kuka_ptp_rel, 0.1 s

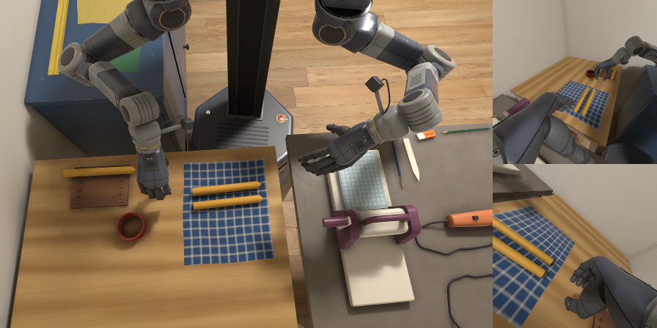R joints 64 61 -82 117 45 -78 35, 467 -195 71, 1 1 -100, 98 20 1, 29, tips 15 25 124, 21 68 125, 4 69 125, -12 69 121, -27 71 109. L joints 77 73 -65 109 114 -82 9, 374 190 207, -33 -46 -82, -82 57 1, 96, tips 15 12 123, 21 -106 124, 4 -106 125, -13 -107 122, -28 -104 102. Torso joints 449. Base. Camera 714 11 939, -35 1 -94, -8 100 4

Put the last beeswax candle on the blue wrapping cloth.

R: PTP_REL {A1 4.80, A2 0.48, A3 0.33, A4 -0.66, A5 3.36, A6 1.37, A7 -4.97}
R: GRIP(28.6)
